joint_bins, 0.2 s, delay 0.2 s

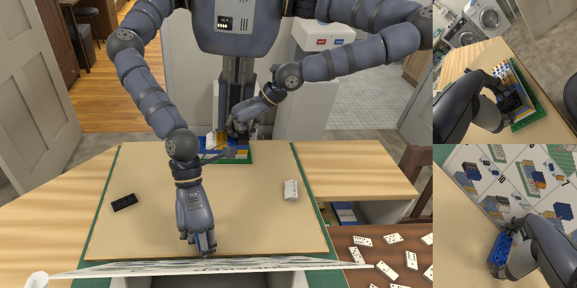R joints 78 5 -106 52 69 -36 35, 683 31 31, 0 0 -100, 88 47 0, 62, tips 15 8 124, 24 84 125, 6 85 125, -10 40 66, -21 39 60. L joints 93 49 -120 129 68 -30 9, 359 77 96, 0 -1 -100, -20 98 -1, 28, tips 15 -24 124, 24 -66 126, 6 -67 125, -10 -42 56, -22 -41 51. Torso joints 792. Base. Camera 1032 123 618, -75 -14 -65, -20 98 2

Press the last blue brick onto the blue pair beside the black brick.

128 128 128 129 128 128 128 117 129 147 125 127 118 127 128 124 127 128 128 126 128 128 127 134 129 128 130 138 128 121 126 128 135 128 128 119 127 128 118 128 128 128 130 128 128 128 128 128 128 128
